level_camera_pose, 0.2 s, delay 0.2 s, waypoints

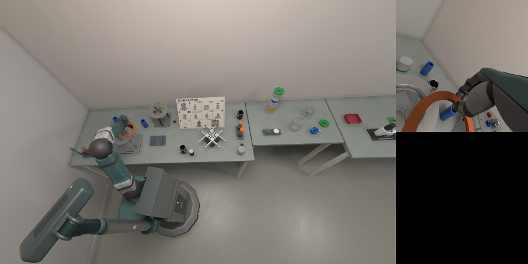R -653 1112 716, -5 98 18, -31 -19 93, 9, tips 15 34 124, 20 58 125, 4 58 125. Base. Camera 1380, -6 87 48, 100 7 0
R337778429495598518469481593009t500500500i500500500m500500500 B500500500

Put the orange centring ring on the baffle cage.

R317786426493598516461482590000t501512496i500493497m500497499
